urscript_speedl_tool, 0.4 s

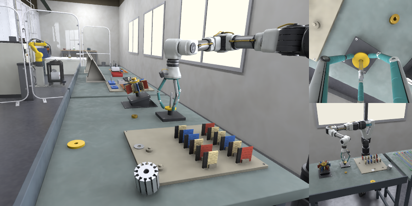R 90 284 1011, 0 100 0, -32 0 95, 54, tips 0 -31 198, 28 19 199, -30 19 199. Base. Camera 1179, 1 25 97, 100 -4 0

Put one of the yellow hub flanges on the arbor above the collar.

speedl(in_tool([-0.002, -0.001, -0.031, 0.00, 0.00, 0.00]), a=5)
rq_move(156)
set_thumb([0.000, -0.030, 0.001])
set_index([0.022, 0.011, 0.000])
set_middle([-0.024, 0.013, 0.001])
set_base([0.000, 0.000, 0.000])
